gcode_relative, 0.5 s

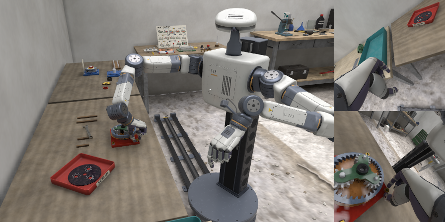R 496 -219 31, 0 0 -100, -100 -5 0, 8, tips 15 30 124, 15 63 125, 6 43 75, -10 40 66, -21 39 60. L 495 276 163, 0 0 -100, -99 17 0, 32, tips 15 -14 124, 15 -79 126, 6 -43 74, -9 -40 66, -21 -39 60. Base. Camera 1109 682 705, -61 -67 -44, -74 67 -1

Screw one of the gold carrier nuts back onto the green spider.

T1 G91 G1 X0.0 Y0.0 Z0.0 A0.0 B0.0 C0.0 S0.0
T1 M100 (thumb) 1.1 3.4 -0.8
T1 M100 (index) 1.3 -3.2 -0.6
T1 M100 (middle) 0.1 -0.2 -1.5
T1 M100 (ring) 0.2 0.0 -1.4
T2 G91 G1 X0.0 Y0.0 Z0.0 A0.0 B0.0 C0.0 S32.1
